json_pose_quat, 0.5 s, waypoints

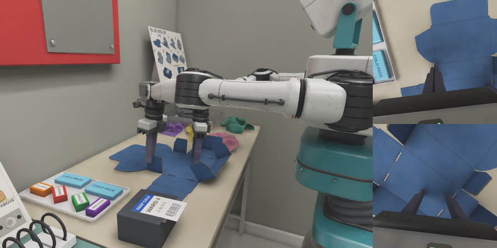R 530 -53 15, 6 4 -100, 57 -82 0, 70. L 631 122 51, 11 1 -99, 12 -99 0, 2. Base. Camera 74 784 429, 50 -83 -27, -85 -52 3
{"right": {"position": [0.530, -0.053, 0.015], "rotation": [0.011, -0.954, -0.299, -0.035], "gripper": 0.070}, "left": {"position": [0.631, 0.122, 0.051], "rotation": [0.003, -0.996, -0.062, -0.057], "gripper": 0.002}, "base": [0.000, 0.000, 0.000]}

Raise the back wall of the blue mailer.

{"right": {"position": [0.528, -0.055, 0.004], "rotation": [0.008, -0.953, -0.301, -0.032]}, "left": {"position": [0.598, 0.118, 0.073], "rotation": [0.005, -0.994, -0.061, -0.090], "gripper": 0.003}}
